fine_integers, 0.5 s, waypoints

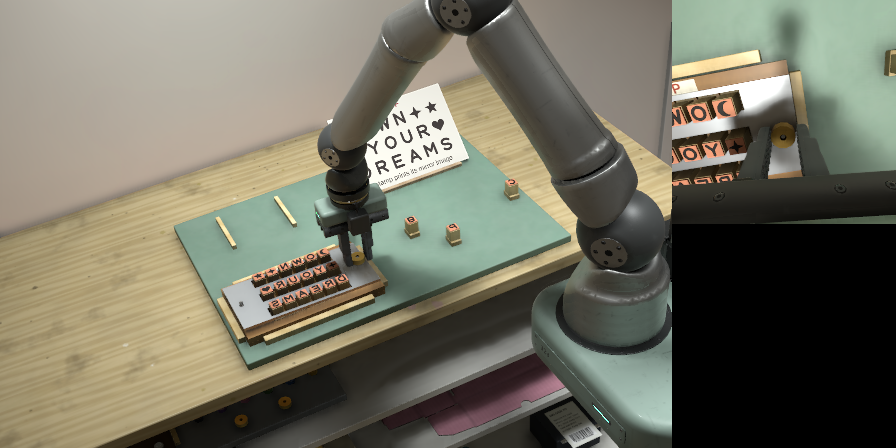R 296 -352 58, 0 0 -100, -100 8 0, 25. Base. Camera 726 836 1107, -25 -75 -61, -91 40 -12
29637,-35205,5801,21251,-23096,-52,2501,0,0,0

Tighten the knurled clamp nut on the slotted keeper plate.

29667,-35240,5795,20871,-23443,-49,1429,-5,1,0
